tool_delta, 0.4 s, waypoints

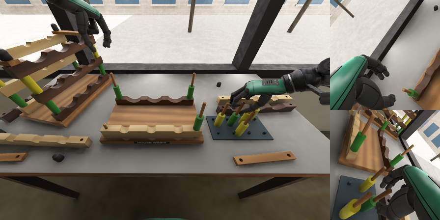R 293 313 324, -16 98 8, -89 -18 43, 32, tips 15 24 124, 24 69 125, 6 72 125, -10 41 65, -21 39 59. L -224 128 438, 0 100 0, -44 0 -90, 40, tips 15 -19 124, 23 -74 125, 6 -75 126, -10 -41 66, -22 -39 59. Base. Head 0 30. Camera 1186, 0 71 70, 100 0 0

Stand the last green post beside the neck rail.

R500492542500500500502t500498501i500502501m500499500r500500501l500500500 L500500500500500500499t500500500i500500500r500500500l500500500 B500500500 E500500
